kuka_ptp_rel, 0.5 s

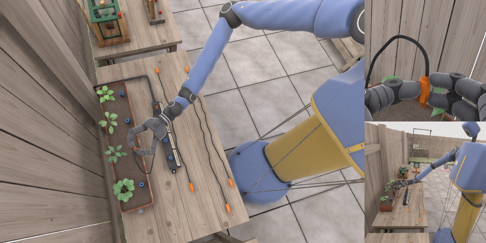R joints 26 56 -60 99 23 -3 138, 876 -304 237, 91 41 -7, 41 -90 13, 9, tips 0 -18 157, 15 14 160, -15 14 159. Torso joints 933. Base. Camera 813 -18 1170, -19 -33 -93, -92 39 5

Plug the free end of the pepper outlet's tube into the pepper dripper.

PTP_REL {A1 -1.43, A2 -3.22, A3 0.12, A4 -8.29, A5 3.04, A6 7.97, A7 4.72}
GRIP(0.0)
SET_thumb({thumb_x 0.0, thumb_y -2.1, thumb_z 2.4})
SET_index({index_x 0.0, index_y 1.5, index_z 0.5})
